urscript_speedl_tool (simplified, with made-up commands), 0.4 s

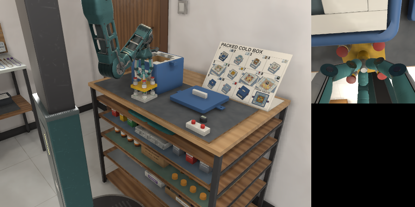R -65 434 1250, 1 100 0, 16 0 -99, 11, tips 0 -12 153, 12 7 153, -13 8 153. Base. Camera 1438, 0 44 90, 100 0 0

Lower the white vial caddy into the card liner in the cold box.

speedl(in_tool([-0.002, 0.000, -0.019, 0.00, 0.00, 0.00]), a=5)
rq_move(255)
set_thumb([0.000, 0.036, -0.019])
set_index([-0.041, -0.026, -0.030])
set_middle([0.039, -0.023, -0.030])
set_base([0.000, 0.000, 0.000])
